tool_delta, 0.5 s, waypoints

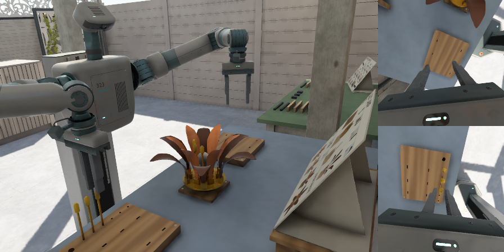R -284 415 685, 0 100 0, -83 0 55, 26. L 192 331 1187, 0 100 0, -100 0 7, 73. Base. Camera 578, -2 34 94, 100 5 0

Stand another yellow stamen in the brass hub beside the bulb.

R501501528500500500500 L500499500 B500500500
